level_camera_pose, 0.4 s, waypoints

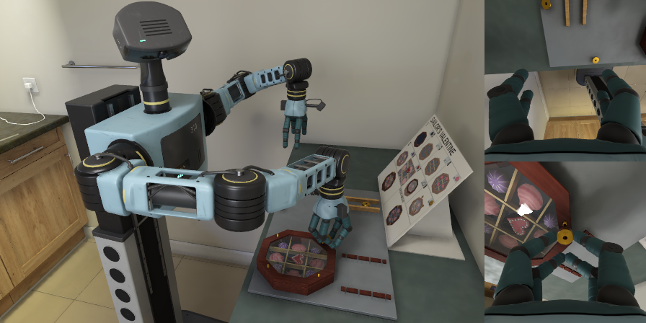R 204 587 707, 3 100 -8, 92 0 40, 19, tips 18 -18 130, 19 18 131, -19 6 128, -19 -7 128. L 157 438 1053, 0 100 0, -35 0 -94, 106, tips 19 61 131, 19 -61 131, -19 -61 131, -19 61 131. Base. Camera 662, -2 44 90, 100 4 0
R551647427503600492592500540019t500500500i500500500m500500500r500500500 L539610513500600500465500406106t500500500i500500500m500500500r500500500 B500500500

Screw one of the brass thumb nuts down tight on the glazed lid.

R550648430503600492592500540005t500507498i500487495m500496498r500504498
